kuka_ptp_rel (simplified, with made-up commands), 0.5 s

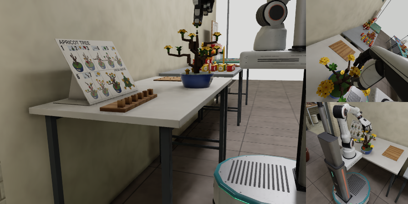R joints -22 -18 128 -65 92 88, 431 0 1100, 9 2 -100, 17 -98 0, 44, tips 21 32 176, 34 98 178, 9 97 177, -14 61 79, -31 59 72. Torso joints 526. Base. Camera 70 1471 945, 39 -90 -19, -92 -39 -2

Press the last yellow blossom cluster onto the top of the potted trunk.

PTP_REL {A1 0.23, A2 0.77, A3 1.25, A4 0.73, A5 -1.94, A6 2.17}
GRIP(29.1)
